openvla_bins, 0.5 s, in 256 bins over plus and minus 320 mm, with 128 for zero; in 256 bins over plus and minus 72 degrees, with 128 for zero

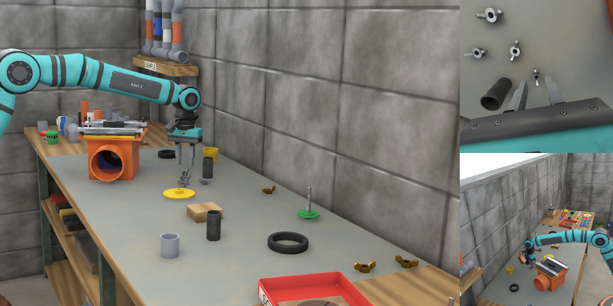R -155 31 1952, -2 97 24, -95 -10 31, 36. Camera 547, 2 -97 -24

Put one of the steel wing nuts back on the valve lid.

128 137 131 128 136 130 83
